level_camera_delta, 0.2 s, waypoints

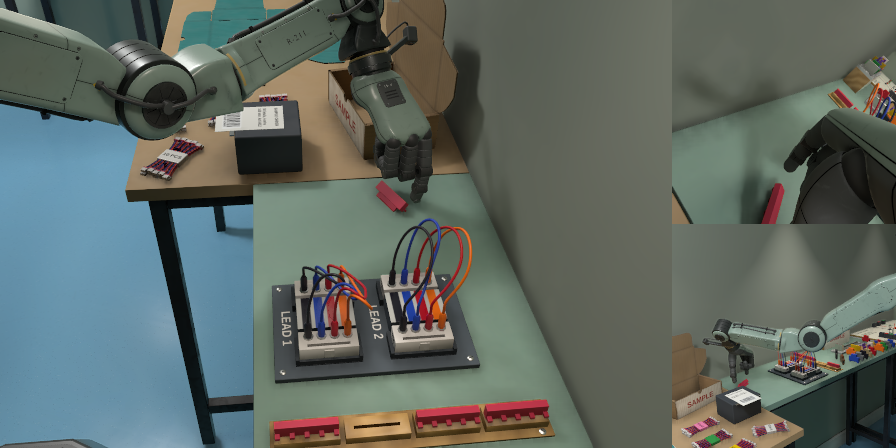R 103 583 829, 0 100 0, 47 0 -88, 51, tips 19 8 149, 19 104 150, 8 53 90, -13 48 80. Base. Camera 633, 0 64 77, 100 -1 0

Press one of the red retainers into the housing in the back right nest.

R494508496500498498499t501501500i500500499m500500500r500500500 B500500500
